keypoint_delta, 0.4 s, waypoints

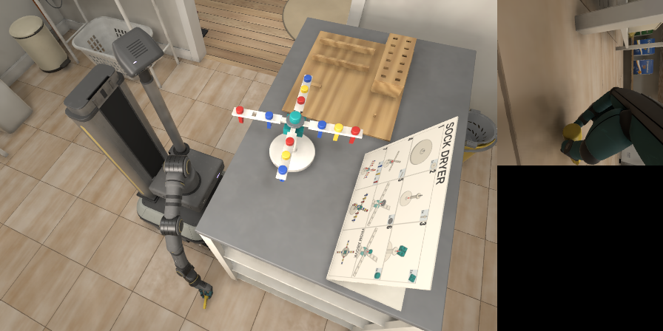R -343 1694 185, -9 82 -57, 99 0 -15, 10, tips 13 22 104, 13 53 105, 6 37 54. Base. Camera 1717, -6 87 49, 100 7 0

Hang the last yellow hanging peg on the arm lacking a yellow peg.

R493449510509500498489500501t501509498i501491498m500500500 B500500500
